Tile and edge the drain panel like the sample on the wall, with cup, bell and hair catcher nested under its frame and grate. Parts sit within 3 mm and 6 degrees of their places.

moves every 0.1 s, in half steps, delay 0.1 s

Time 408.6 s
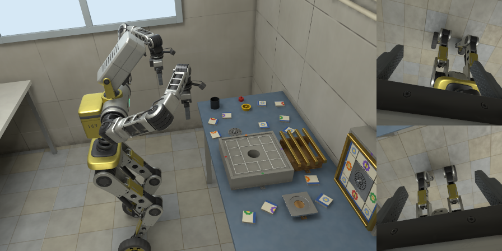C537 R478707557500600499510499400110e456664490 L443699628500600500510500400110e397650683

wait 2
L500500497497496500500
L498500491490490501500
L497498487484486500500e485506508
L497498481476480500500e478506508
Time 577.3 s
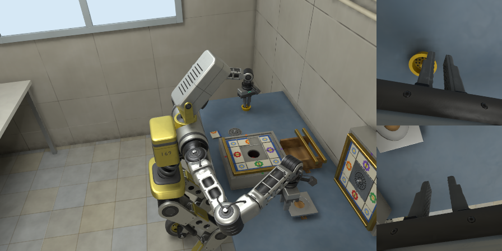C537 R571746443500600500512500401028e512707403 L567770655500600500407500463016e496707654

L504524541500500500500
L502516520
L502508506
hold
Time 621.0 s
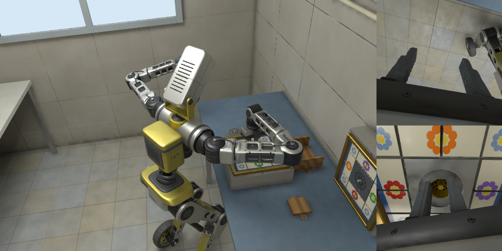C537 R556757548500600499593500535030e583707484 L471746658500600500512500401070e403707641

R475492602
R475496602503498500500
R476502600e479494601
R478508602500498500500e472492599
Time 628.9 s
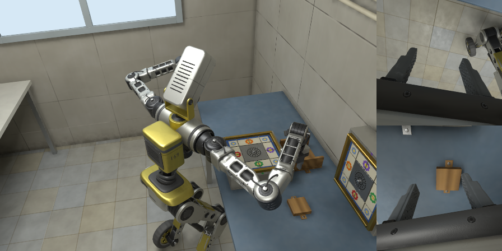C537 R588741481500600500593500537070e549710427 L471746658500600500512500401070e403707641

R509504486e492500494
Re499502498
hold
R500500500
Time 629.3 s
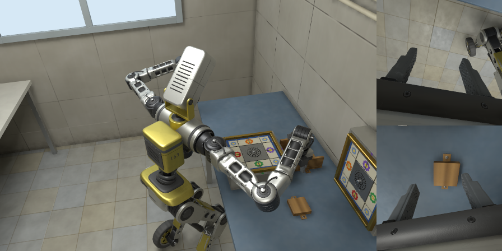C537 R590742478500600500593500537070e547710425 L471746658500600500512500401070e403707641

hold
hold
hold
hold
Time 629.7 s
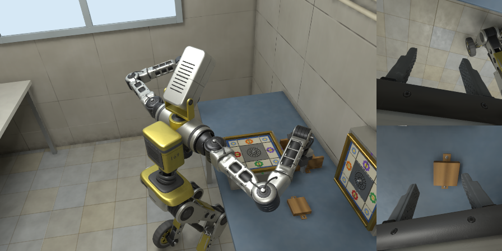C537 R590742478500600499593500537070e547710425 L471746658500600500512500401070e403707641

hold
hold
hold
hold
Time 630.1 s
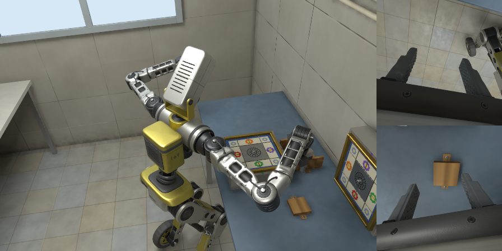C537 R590742478500600499593500537070e547710425 L471746658500600500512500401070e403707641

done
